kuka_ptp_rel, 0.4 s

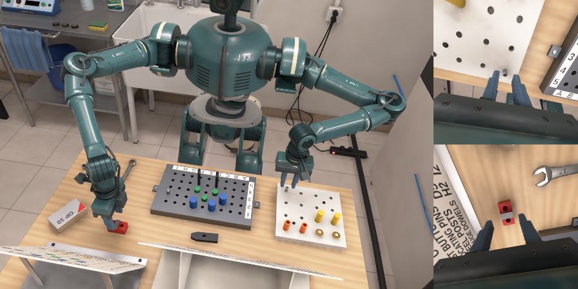R joints 102 33 -125 76 -72 66 -54, 552 -239 45, 0 0 -100, -100 0 0, 49. L joints 67 72 -82 134 -105 85 -116, 312 263 41, 0 0 -100, 2 -100 0, 25. Torso joints 420. Base. Camera 1059 107 874, -72 -9 -68, -16 99 5

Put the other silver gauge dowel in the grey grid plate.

L: PTP_REL {A1 -2.26, A2 -0.54, A3 -1.37, A4 -1.13, A5 -2.97, A6 -2.12, A7 -0.08}
